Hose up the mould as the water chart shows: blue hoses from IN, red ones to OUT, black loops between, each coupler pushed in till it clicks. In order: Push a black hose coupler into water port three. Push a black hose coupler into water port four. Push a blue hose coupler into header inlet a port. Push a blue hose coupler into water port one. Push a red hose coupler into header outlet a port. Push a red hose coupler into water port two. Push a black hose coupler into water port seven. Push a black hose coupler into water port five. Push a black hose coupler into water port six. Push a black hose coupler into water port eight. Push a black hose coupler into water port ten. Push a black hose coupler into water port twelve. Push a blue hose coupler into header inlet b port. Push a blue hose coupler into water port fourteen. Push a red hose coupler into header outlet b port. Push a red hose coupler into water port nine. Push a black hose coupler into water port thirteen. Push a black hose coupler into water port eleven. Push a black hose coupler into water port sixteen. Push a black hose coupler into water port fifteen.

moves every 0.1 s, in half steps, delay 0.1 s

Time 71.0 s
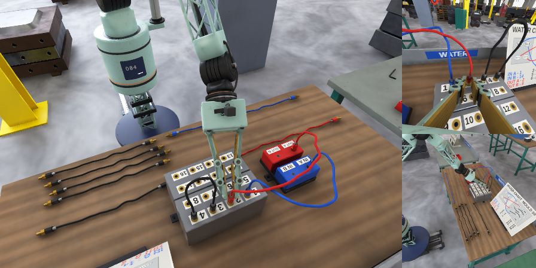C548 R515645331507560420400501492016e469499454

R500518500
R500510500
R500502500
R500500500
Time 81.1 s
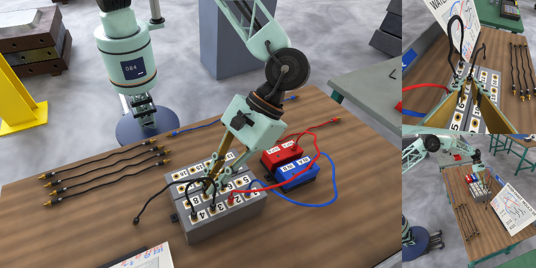C548 R503640333451581468445499583016e479522445

R500516500
R500518500
R500522500
R500520500
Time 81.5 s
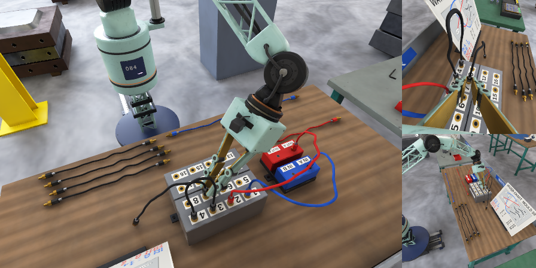C548 R503642333451581468445500583016e479523445

R500526500
R500528500
hold
hold
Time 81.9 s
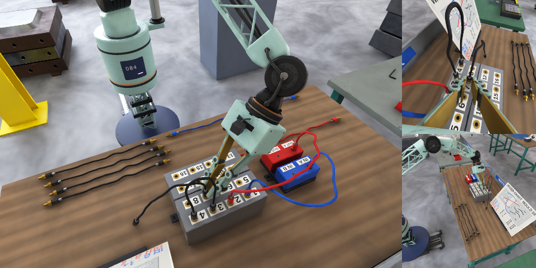C548 R503643333451581468445500583016e480524445

R498508500
R498500500
hold
hold
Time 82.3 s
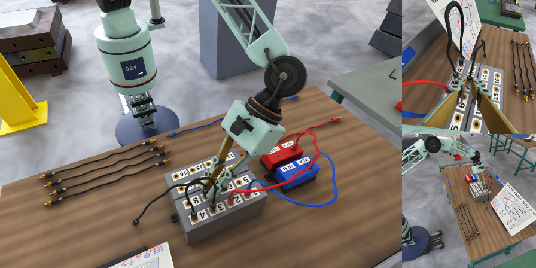C548 R503643333452582468445500583016e479523445

R500500500502500502510
hold
R500500500500500500500
hold
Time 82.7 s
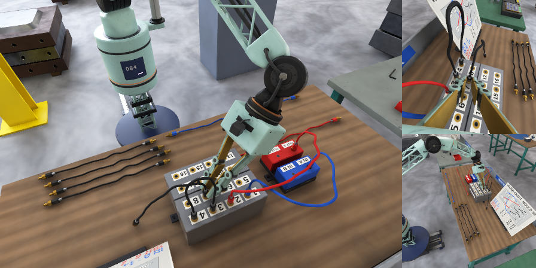C548 R503643333451582469445499583023e479524445

hold
hold
R504496502
R510488507
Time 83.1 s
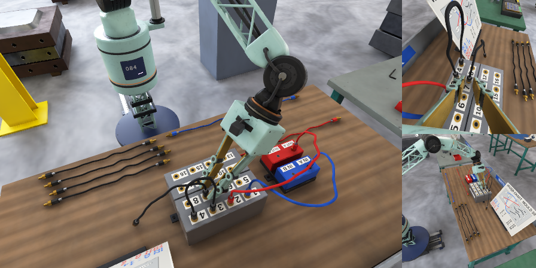C548 R503643333452582469445499583026e479523445

R509478517502498500500
R502470530506492500500
R477468540510482501503
R444470548516472501500
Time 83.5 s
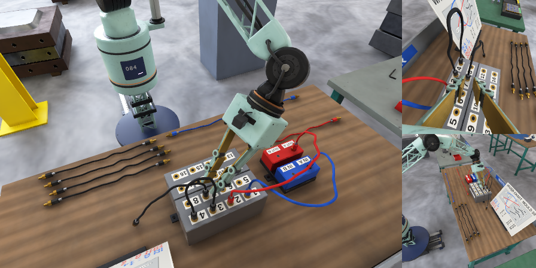C548 R504638338453582468441497580026e478514449

R411480540518462503500
R392490522518452507500
R384502499513446511500
R381510479507444513500
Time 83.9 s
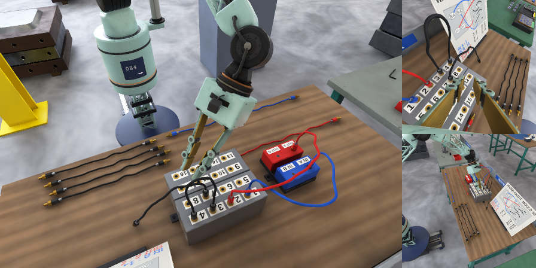C548 R488635344459583463422488561029e467497454

R388520468507444515500
R401534461509446517500
R415548456511454517500
R435560451513464515500
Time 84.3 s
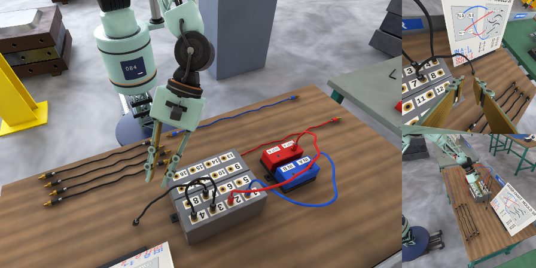C548 R461641337469581451405474518029e448488450

R457560455511476513500
R477554462505486508500
R490538475502494504500
R497524484
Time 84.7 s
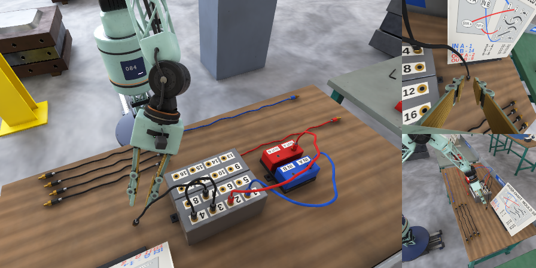C548 R453653328470583452406466499029e445497441

R501514490
hold
hold
hold
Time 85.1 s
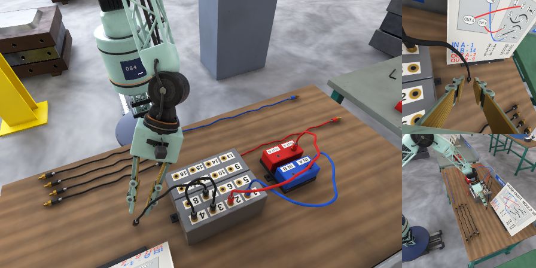C548 R453655327470582452406465500029e445499440

hold
R498508498500504502500
R494518494502506504500
R491534487502508506500
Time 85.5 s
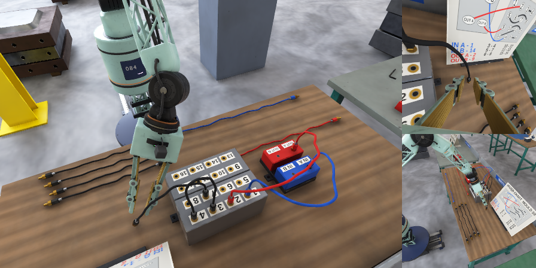C548 R452656327469582452406465501029e445500440

R487542485502510506500
R487542485502510506500
R487536489
R491524491498502502500
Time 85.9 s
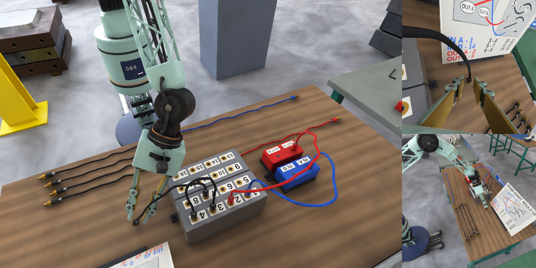C548 R450665323462582457408461507029e448511433

R492514495498500502500
hold
R500500500
hold
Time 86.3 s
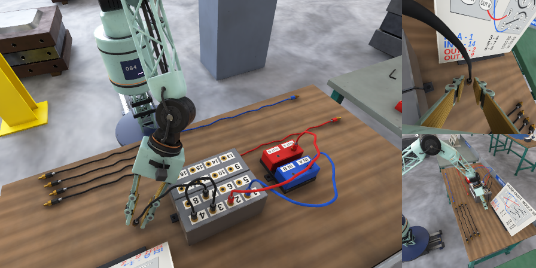C548 R448667322461581457409460507029e448512433

R500500500500500500470
R500500500
hold
hold
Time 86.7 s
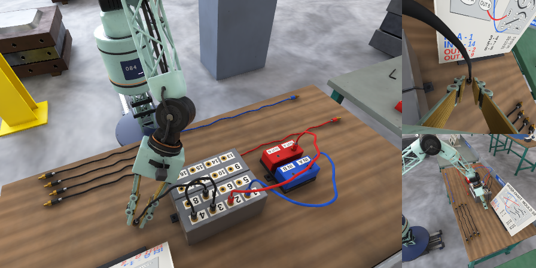C548 R448667322461581457409460508016e448512433

hold
hold
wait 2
R496492498
R494482496500502500500
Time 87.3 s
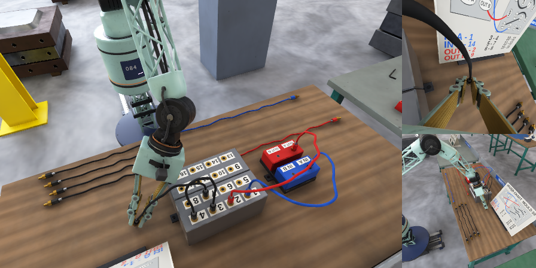C548 R448667322461581456409460508014e448512433

R500464500498508498500
R513450509496514496500
R534432527494524494500
R551424542494534494500
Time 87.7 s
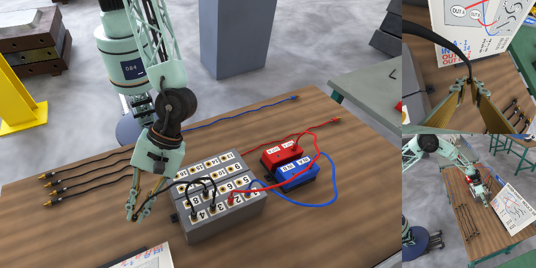C548 R451657324460581458408464518014e449506437

R564416555492542495500
R574418560492544495500
R580420562492544495500
R582428558492544493500
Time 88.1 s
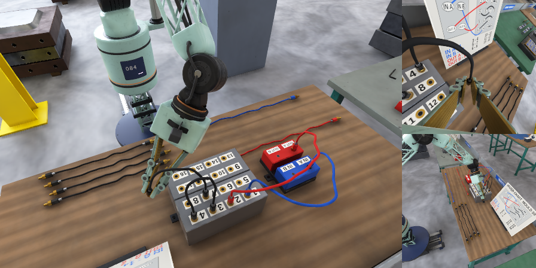C548 R466639337453581465416472547014e458498447

R592442551493542491500
R603458542495538490500
R614478531495534488500
R621494519491530485500
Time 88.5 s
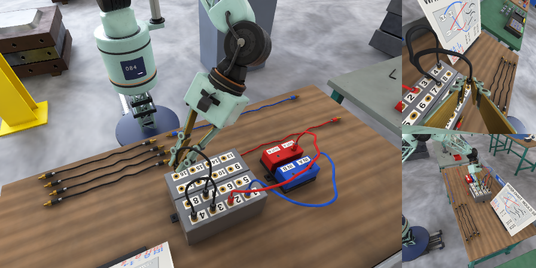C548 R488629346451584474431482570014e469501452

R624506505487526487500
R621514493483520491500
R613522484482514493500
R600526479484508495500
